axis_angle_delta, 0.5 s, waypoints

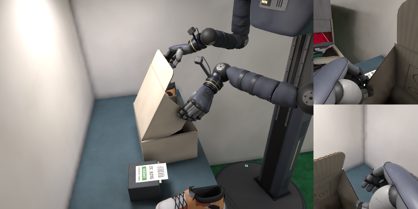R 432 -254 307, 63 11 -77, 35 -92 16, 26, tips 15 26 124, 21 67 125, 4 67 125, -13 68 122, -28 70 110. L 498 29 233, 65 -28 -70, -51 -85 -13, 0, tips 18 -42 124, 21 -56 125, 4 -51 125, -12 -48 119, -27 -50 109. Base. Camera 787 676 718, -25 -81 -53, -94 34 -8

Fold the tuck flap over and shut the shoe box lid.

right position: 4.7 1.8 10.5; rotation: -0.34 0.48 0.81 21.3; gripper: 6.3; thumb: 0.0 -1.8 0.0; index: 0.0 1.9 0.0; middle: 0.0 1.9 0.0; ring: 0.0 1.9 0.0; little: 0.0 1.8 0.0
left position: 0.1 0.0 -0.2; rotation: 0.26 0.81 -0.53 0.8; thumb: -1.0 -3.0 -1.7; index: -0.2 2.0 -0.9; middle: 0.1 0.6 -0.3; ring: 0.0 0.0 0.0; little: 0.0 0.0 0.0
base: 0.0 0.0 0.0
